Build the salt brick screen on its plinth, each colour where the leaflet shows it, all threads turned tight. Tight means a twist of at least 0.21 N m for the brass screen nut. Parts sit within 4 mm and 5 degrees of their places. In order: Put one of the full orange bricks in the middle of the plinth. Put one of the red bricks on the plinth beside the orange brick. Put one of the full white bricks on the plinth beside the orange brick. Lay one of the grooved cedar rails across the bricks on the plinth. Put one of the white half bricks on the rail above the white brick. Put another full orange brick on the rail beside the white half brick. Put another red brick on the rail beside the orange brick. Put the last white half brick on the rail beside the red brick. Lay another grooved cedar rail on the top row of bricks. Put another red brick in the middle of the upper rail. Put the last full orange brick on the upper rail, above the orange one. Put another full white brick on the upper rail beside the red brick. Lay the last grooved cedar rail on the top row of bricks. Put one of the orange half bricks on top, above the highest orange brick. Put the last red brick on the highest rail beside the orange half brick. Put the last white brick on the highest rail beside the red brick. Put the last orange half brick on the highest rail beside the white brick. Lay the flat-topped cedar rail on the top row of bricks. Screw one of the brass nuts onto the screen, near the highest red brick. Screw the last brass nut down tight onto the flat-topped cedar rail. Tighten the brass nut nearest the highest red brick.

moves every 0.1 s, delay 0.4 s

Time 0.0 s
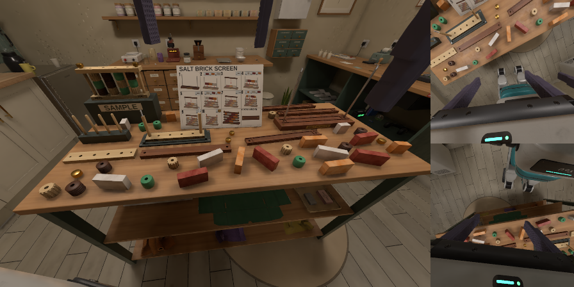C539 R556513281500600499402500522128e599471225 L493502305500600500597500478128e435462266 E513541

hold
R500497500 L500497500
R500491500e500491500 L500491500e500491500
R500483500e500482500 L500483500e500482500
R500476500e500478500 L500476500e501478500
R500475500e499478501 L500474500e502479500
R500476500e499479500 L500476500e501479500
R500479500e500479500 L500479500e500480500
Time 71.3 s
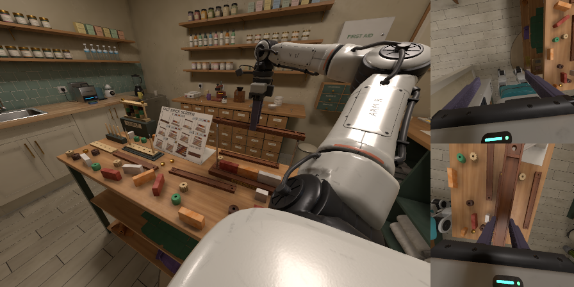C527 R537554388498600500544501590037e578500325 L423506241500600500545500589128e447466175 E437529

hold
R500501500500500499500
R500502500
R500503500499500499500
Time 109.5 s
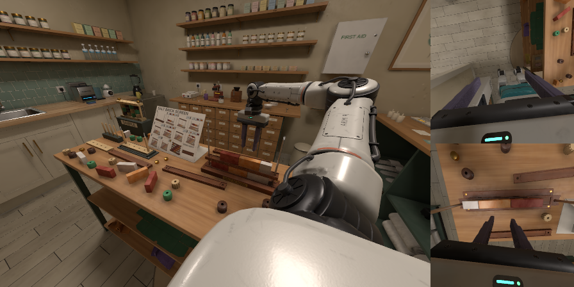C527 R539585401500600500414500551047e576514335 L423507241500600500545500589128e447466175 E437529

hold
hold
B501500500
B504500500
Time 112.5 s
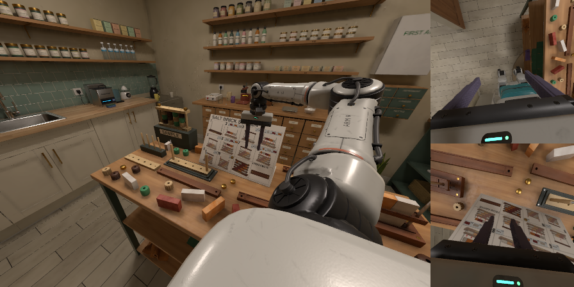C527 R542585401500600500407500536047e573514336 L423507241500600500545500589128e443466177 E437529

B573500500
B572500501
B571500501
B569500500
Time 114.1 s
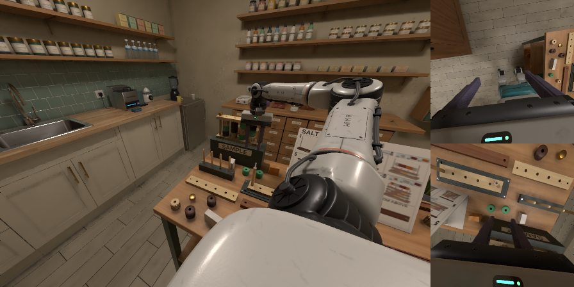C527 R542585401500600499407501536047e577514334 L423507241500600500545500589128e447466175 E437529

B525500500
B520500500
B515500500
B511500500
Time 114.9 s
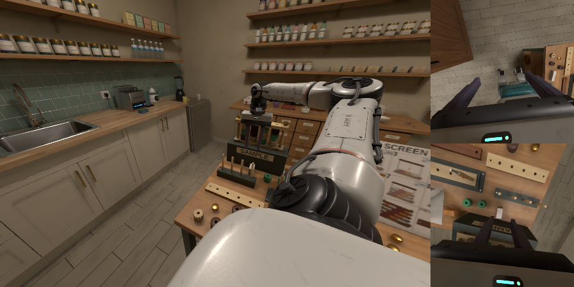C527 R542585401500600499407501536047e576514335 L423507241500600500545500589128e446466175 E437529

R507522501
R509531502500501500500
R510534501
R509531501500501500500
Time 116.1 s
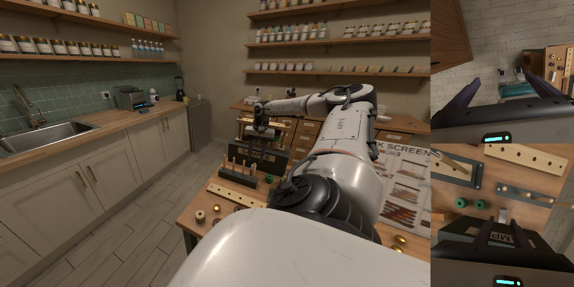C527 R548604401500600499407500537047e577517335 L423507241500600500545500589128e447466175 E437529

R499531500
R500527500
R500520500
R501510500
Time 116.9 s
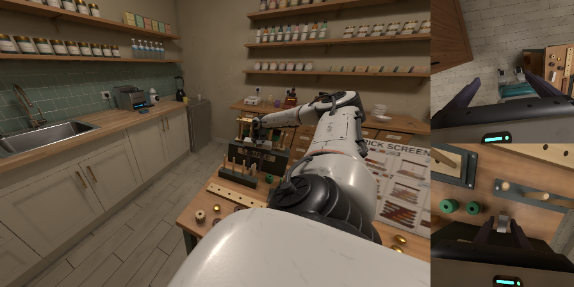C527 R548621401500600499407501537047e575522339 L423507241500600500545500589128e447466175 E437529

R500500500500500500460
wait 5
R500500500500500500463
hold
hold
hold
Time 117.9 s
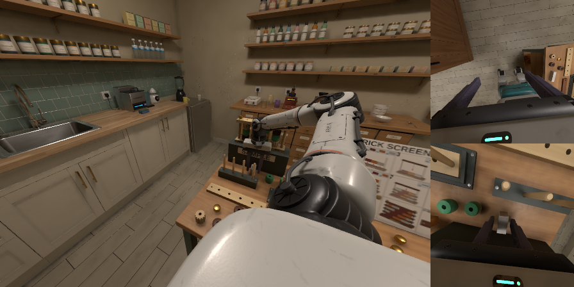C527 R548621401500600499407501537025e575522339 L423507241500600500545500589128e447466175 E437529

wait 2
R500486500
R500472500
R500458500500501500500
R500450499500503500500
R499447495500512500500e507486489
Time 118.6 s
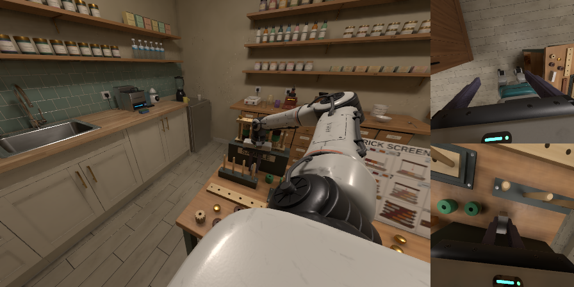C527 R548619401500600499407501537025e575521338 L423507241500600500545500589128e447466175 E437529

R498449491500523500500
R497450490500529500500
R496451489500531501500
R496453489500532501500
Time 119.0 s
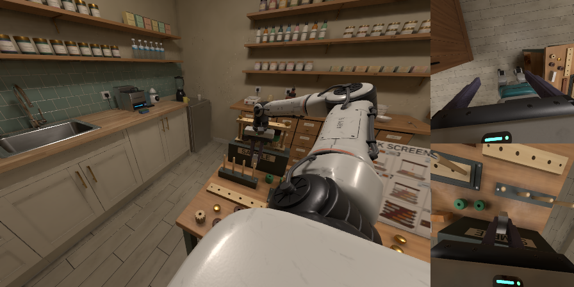C527 R548596400501600500413501549025e578515334 L423507241500600500545500589128e447466175 E437529

R497456490499530500500
R497463491499525500500
R498472493500519500500
R499485497500510500500
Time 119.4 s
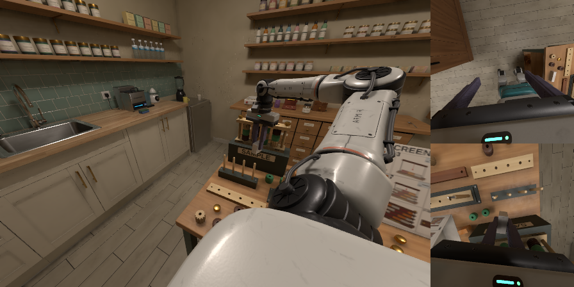C527 R546575395500600500445500583024e579506328 L423507241500600500545500589128e447466175 E437529

hold
hold
R501500500
hold
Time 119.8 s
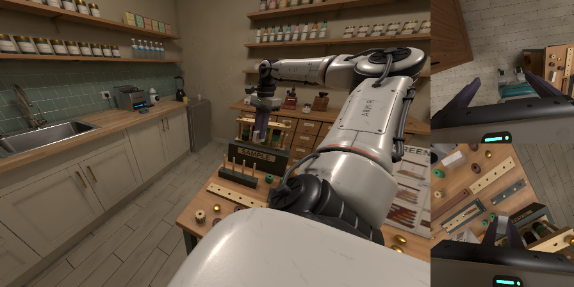C527 R545565393501600499465501594025e577501326 L423507241500600500545500589128e447466175 E437529

hold
hold
hold
R501499500
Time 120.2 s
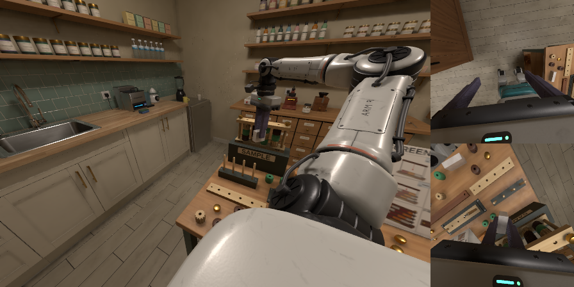C527 R546565393501600499465501594025e577501326 L423507241500600500545500589128e447466175 E437529

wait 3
B499500500
B495500500
B490500500
B484500500
B478500500
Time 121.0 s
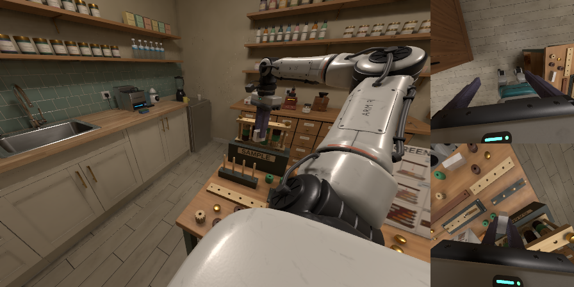C527 R546565393501600499465501594025e578501326 L423507241500600500545500589128e447466175 E437529

B472500500
B467500500
B462500500
B457500500
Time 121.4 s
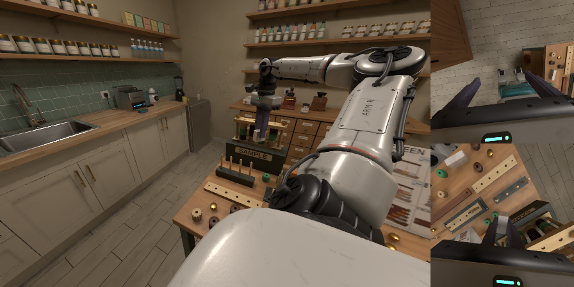C527 R546565393501600499465501594025e576501326 L423507241500600500545500589128e445466176 E437529

B453500500
B449500500
B445500500
B441500500
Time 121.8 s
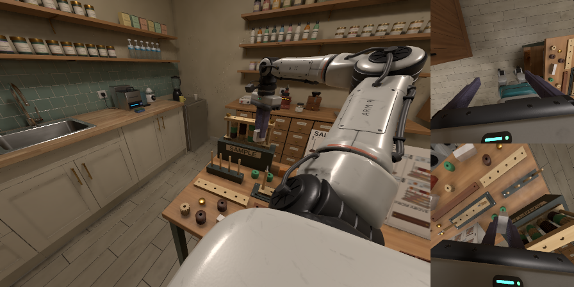C527 R546565393501600499465501594025e578501326 L423507241500600500545500589128e447466175 E437529

B438500500
B435500500
B433500501
B431500501
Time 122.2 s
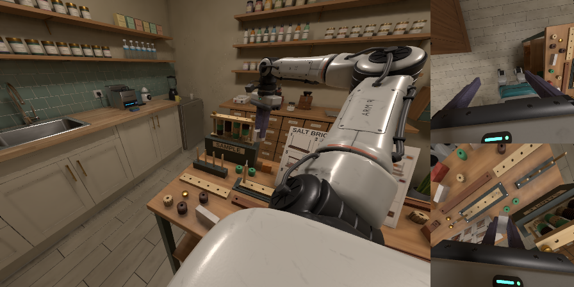C527 R546565393501600499465501594024e578501326 L423507241500600500545500589128e447466175 E437529

B429500500
B427500500
B427500500
B427500500
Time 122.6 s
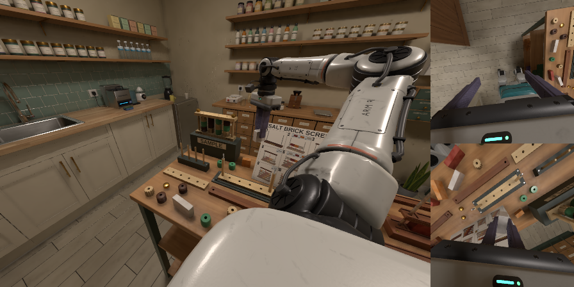C527 R546565393501600499465501594024e577501326 L423507241500600500545500589128e447466175 E437529

B427500500
B427500500
B428500500
B429500500
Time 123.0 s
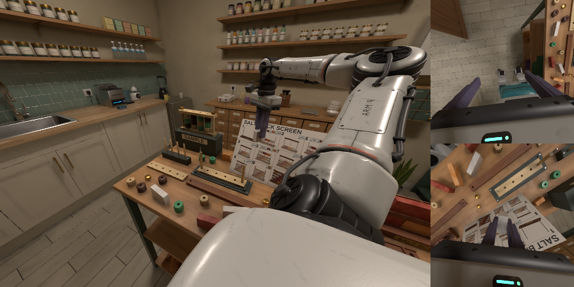C527 R546565393501600499465501594024e577501326 L423507241500600500545500589128e447466175 E437529

B431500500
B434500500
B437500500
R499500500 B439500500
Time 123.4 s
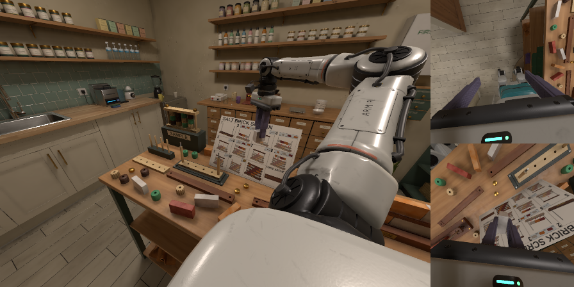C527 R546565393501600499465501594024e574501327 L423507241500600500545500589128e443466177 E437529

B443500500
B447500500
B451500500
B455500501
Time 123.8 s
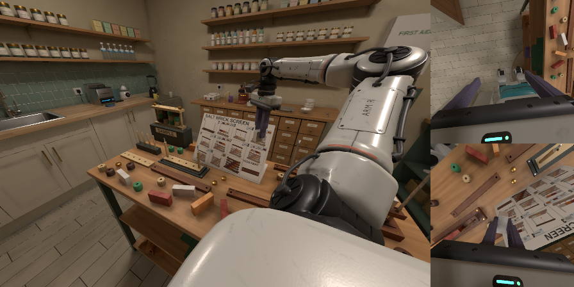C527 R546565393501600499465501594024e577501326 L423507241500600500545500589128e447466175 E437529

B459500501
B464500500
B470500499
B475500500
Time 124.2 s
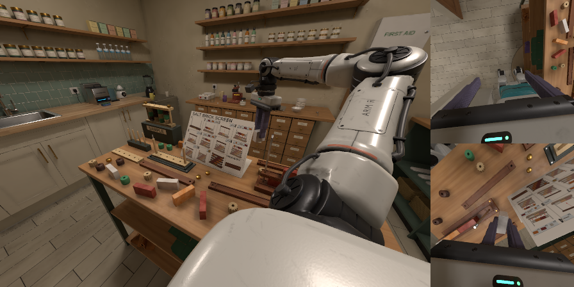C527 R546565393501600499465501594024e575501327 L423507241500600500545500589128e444466176 E437529

B480500500
B486500500
B492500500
hold
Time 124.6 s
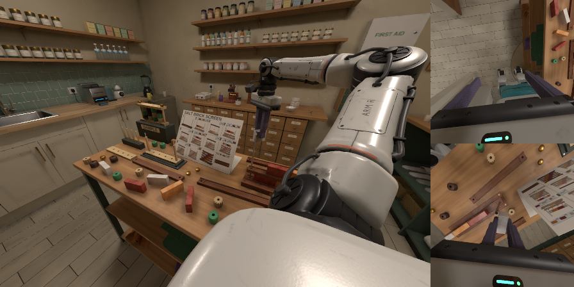C527 R546565393501600499465501594024e576501326 L423507241500600500545500589128e445466175 E437529

hold
hold
hold
hold
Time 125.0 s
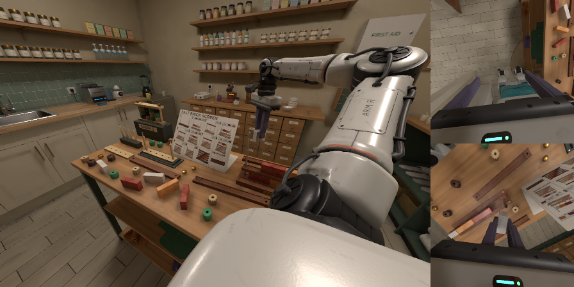C527 R546565393501600499465501594024e577501326 L423507241500600500545500589128e446466175 E437529

R499505497500508500500
R499512494500516500500
R498517491500523500500
R498521489500527500500
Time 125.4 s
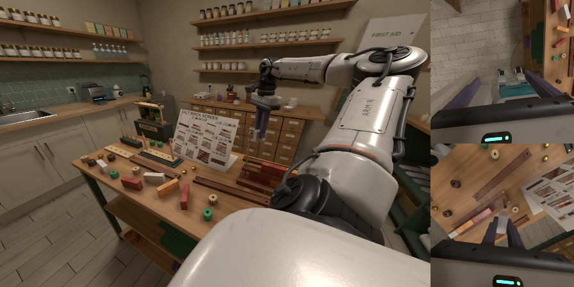C527 R546565393501600499465501594024e577501326 L423507241500600500545500589128e447466175 E437529

R498523489500530500500
R498523489500531500500
R498522489500530500500
R498520490500526500500
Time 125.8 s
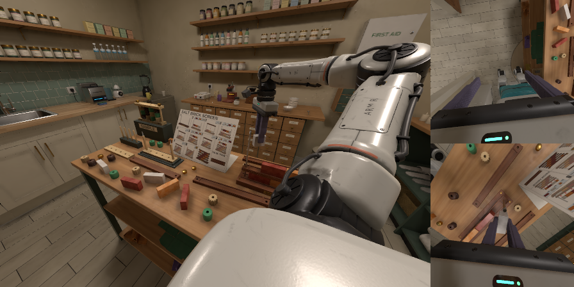C527 R545574389501600499502501600024e578499323 L423507241500600500545500589128e447466175 E437529

R499519493500518500500
R500519496500509500500
R501522498
R501525499
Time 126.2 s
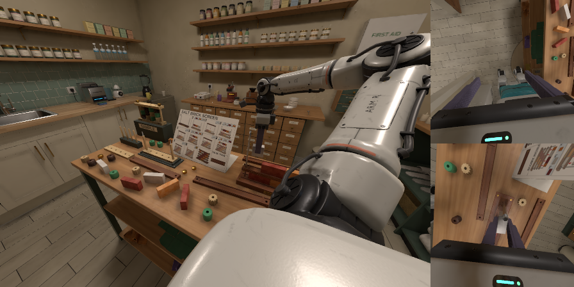C527 R544582385501600499539501592024e578497321 L423507241500600500545500589128e447466175 E437529

R501523499
R501520499
R501515499500500500500
R501510500
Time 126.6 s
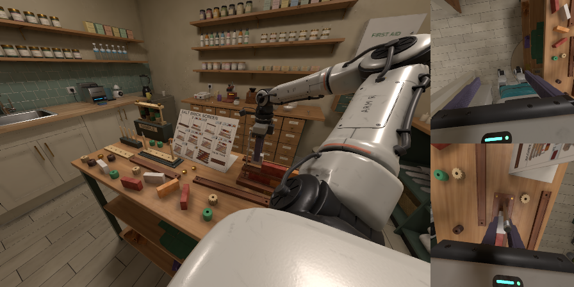C527 R545592384501600498547501588024e578498323 L423507241500600500545500589128e447466175 E437529

R501505500
hold
hold
hold
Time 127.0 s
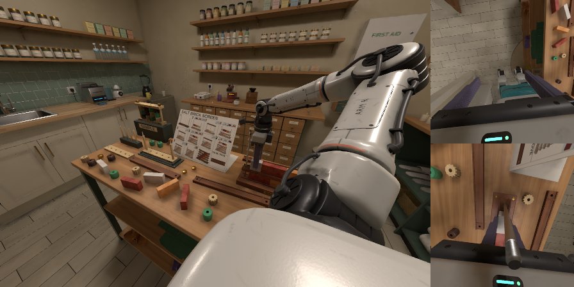C527 R545599384500600499547501588025e578500325 L423507241500600500545500589128e447466175 E437529

R501502500500500500534
hold
hold
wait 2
R499499500
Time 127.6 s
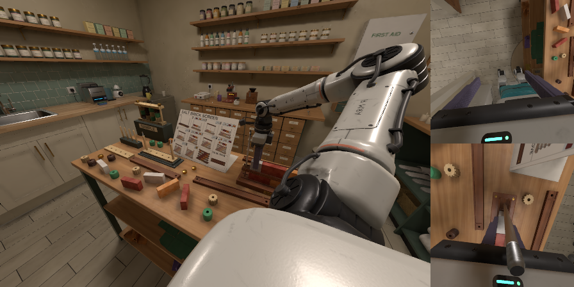C527 R545599384500600499547501588026e578500325 L423507241500600500545500589128e447466175 E437529

R499492500
R500481500
R506471502
R517468504
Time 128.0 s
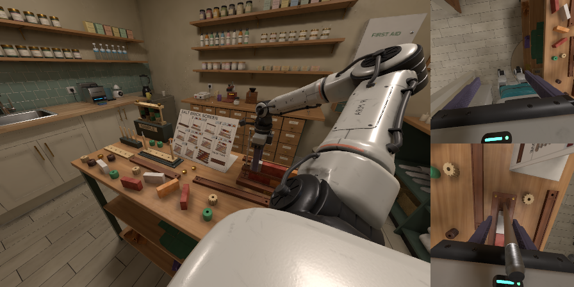C527 R545599383500600499547501588059e578500325 L423507241500600500545500589128e447466175 E437529

R531475507
R544488510500499500500
R550497512
R552500513
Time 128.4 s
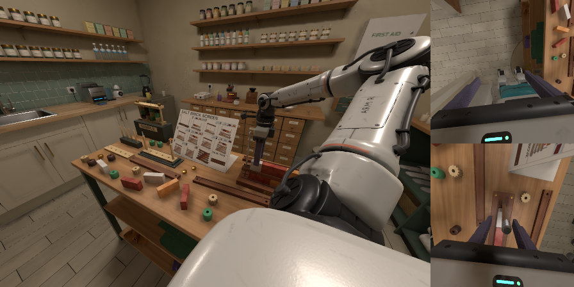C527 R548589385500600499547501588059e579497321 L423507241500600500545500589128e447466175 E437529

R553500513499499499500
R553500513500498499500
R552500513
R552499513
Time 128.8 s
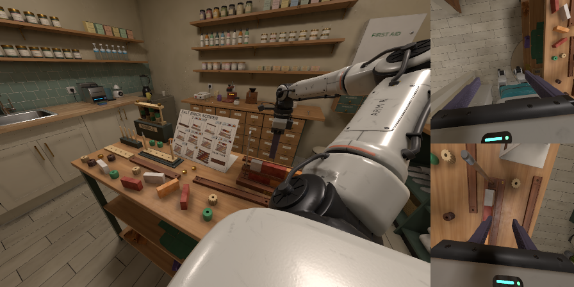C527 R569586389499600499546501589059e583500318 L423507241500600500545500589128e447466175 E437529

R551499513500499499500
R550499512
R544500511500499499500
R536500510
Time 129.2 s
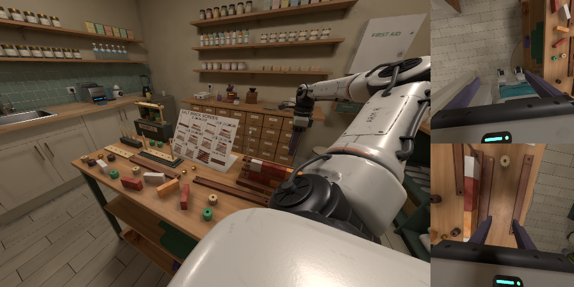C527 R594585396499600499544501590059e585507322 L423507241500600500545500589128e447466175 E437529

R524500507
R510500503
hold
hold
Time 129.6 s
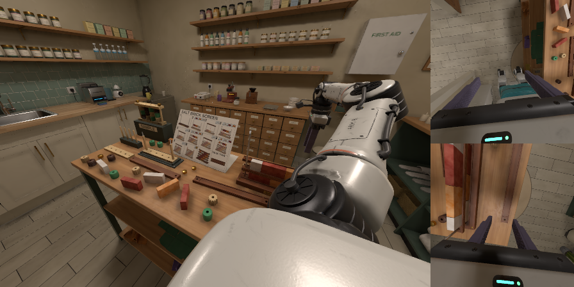C527 R612585400499600499543502590059e581518332 L423507241500600500545500589128e447466175 E437529

B504500500
B515500499
B531500498
B545500497
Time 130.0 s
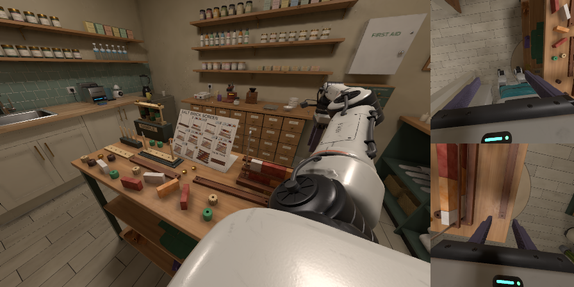C527 R613585401500600499543501590059e580520334 L423507241500600500545500589128e447466175 E437529

B553500497
B555500497
B551500497
B542500497
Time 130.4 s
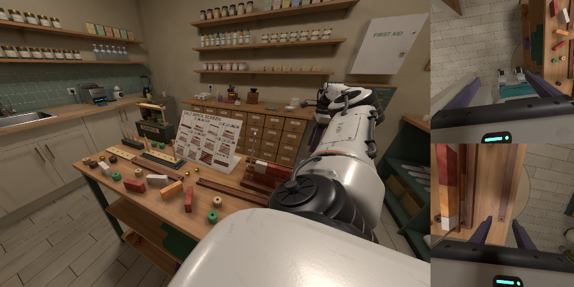C527 R613585401500600499543501590059e580520334 L423506241500600500545500589128e446466175 E437529

B529500498
B514500499
hold
hold
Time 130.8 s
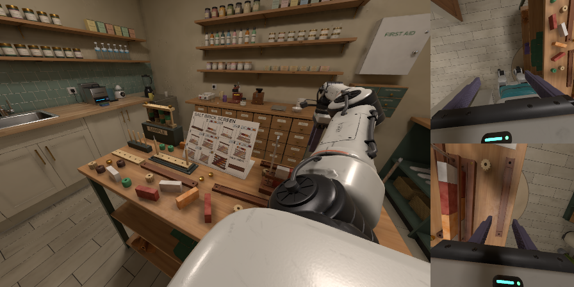C527 R613585401500600499543501590059e581520334 L423507241500600500545500589128e447466175 E437529

hold
hold
hold
hold
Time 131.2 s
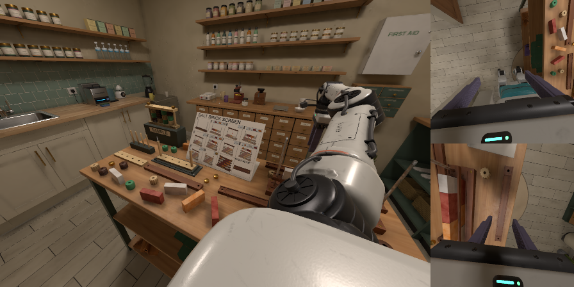C527 R613585401500600499543501590059e580520334 L423506241500600500545500589128e446467175 E437529

hold
hold
hold
hold
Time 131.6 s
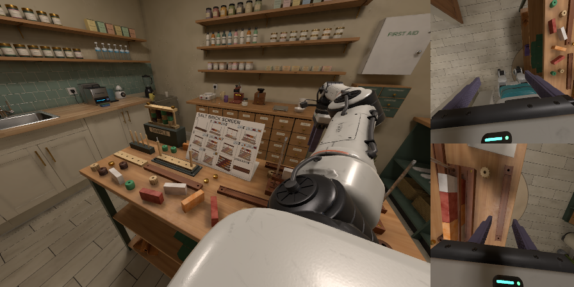C527 R613585401500600499543501590059e580520334 L423507241500600500545500589128e447466175 E437529

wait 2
R500513500
R500527500
R499539501
R500545501
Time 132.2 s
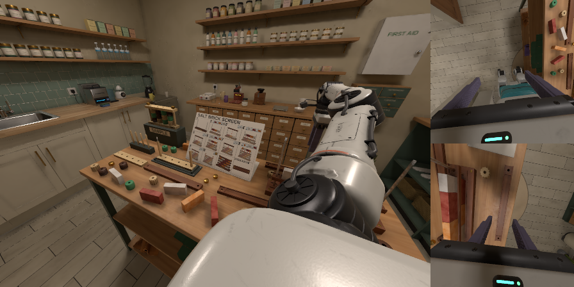C527 R613585401500600499543501590059e580520334 L423507241500600500545500589128e447466175 E437529

R499548501
R500547501
R500543501
R500537501
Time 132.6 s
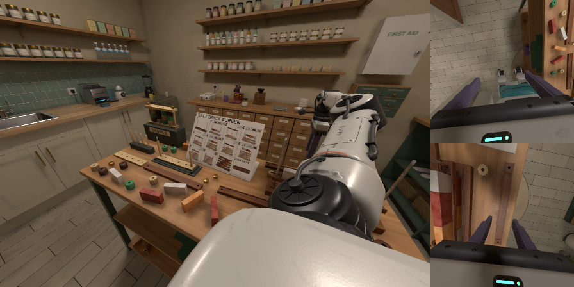C527 R613601401500600499543501590059e582526333 L423507241500600500545500589128e447466175 E437529

R500529500
R501522500
R500512500
hold
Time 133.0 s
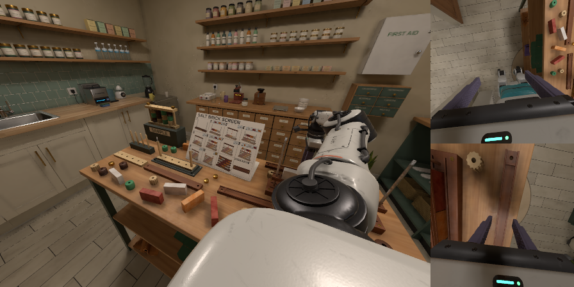C527 R613620401500600499543501590059e581536336 L423507241500600500545500589128e447466175 E437529

hold
R501500500500500500460
R501500500500500500460
R500500500500500500460
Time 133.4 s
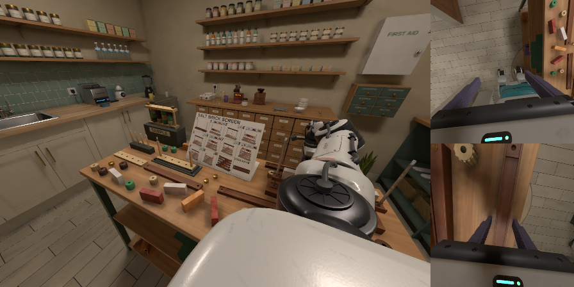C527 R613626401500600499543501590059e580539337 L423507241500600500545500589128e447466175 E437529

hold
hold
R500500500500500500460
hold
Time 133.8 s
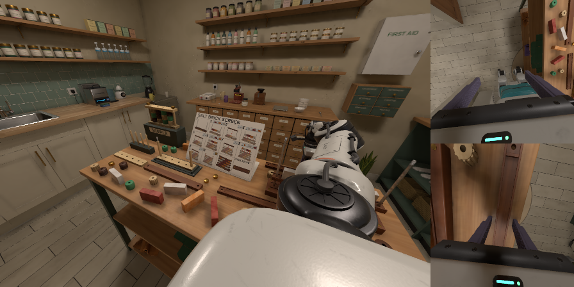C527 R613626401500600499543501590059e580539337 L423507241500600500545500589128e447466175 E437529

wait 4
R500487500
R500472500
R500458499500501500500
R497451499500503500500
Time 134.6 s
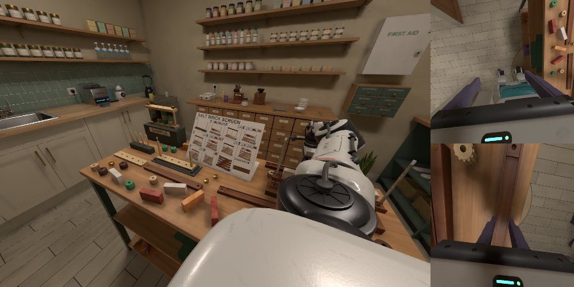C527 R613626401500600499543501590037e580539337 L423507241500600500545500589128e447466175 E437529

R490450497500513500500
R480452496500524501500
R476455495500530501500
R474457494500532501500
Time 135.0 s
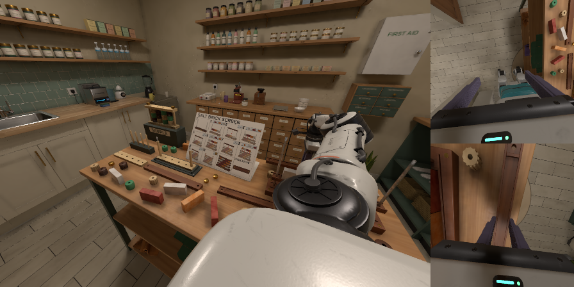C527 R613609401501600499545501590037e582529334 L423507241500600500545500589128e447466175 E437529

R474458494500532501500
R474458494500532500500e495472488
R475458494500533500500
R475458494500533501500
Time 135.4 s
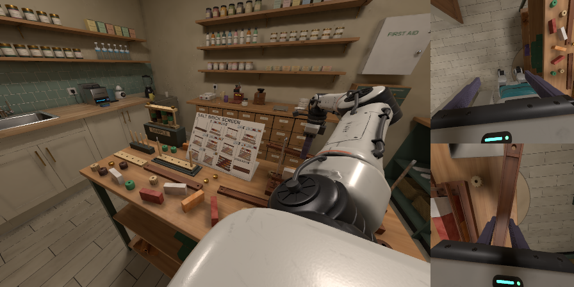C527 R603589399501600498577501564037e583512328 L423507241500600500545500589128e447466175 E437529

R475458494500533501500
R475459494500532501500
R475460495499531501500
R476462495499530501500
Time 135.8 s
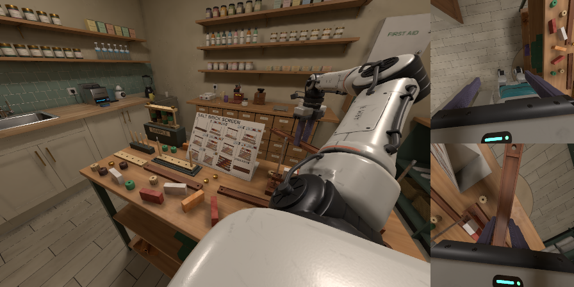C527 R592570396500600498598500520037e579500323 L423507241500600500545500589128e447466175 E437529

R481468496500525500500
R486475496500519500500
R492487498500511501500
R497496500
